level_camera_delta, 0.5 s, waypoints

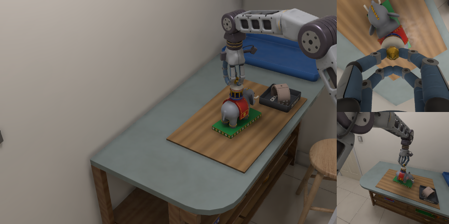R 208 906 1479, 0 100 0, 27 1 -96, 17, tips 18 -17 146, 18 17 146, -18 5 142, -18 -6 141. Base. Camera 1131, -3 58 82, 100 5 0

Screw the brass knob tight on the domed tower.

R504499517499617500485t500519491i500473487m500485492r500515493 B500501500
